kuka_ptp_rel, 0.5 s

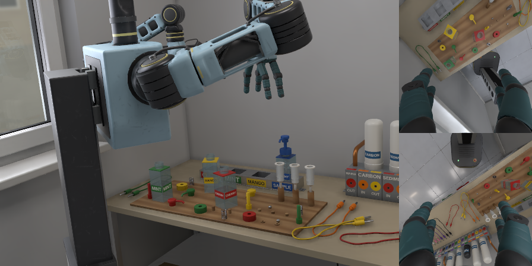R joints 109 21 -88 98 109 -96 -12, 411 -18 1256, 0 0 -100, 0 100 0, 112, tips 19 -66 131, 19 66 131, -19 66 131, -19 -66 131. L joints -62 82 92 130 107 -115 126, 301 376 1258, 0 0 -100, 0 -100 0, 112, tips 19 66 131, 19 -66 131, -19 -66 131, -19 66 131. Torso joints 857. Base. Camera -213 -1229 1482, 33 92 -24, 93 -35 -8

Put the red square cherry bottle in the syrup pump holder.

R: PTP_REL {A1 0.04, A2 0.10, A3 0.04, A4 0.21, A5 0.03, A6 0.01, A7 0.12}
L: PTP_REL {A1 0.06, A2 -0.09, A3 0.07, A4 0.15, A5 0.09, A6 -0.06, A7 0.08}
SET_base({forward 24.5, left 24.8, turn_left -15.41})
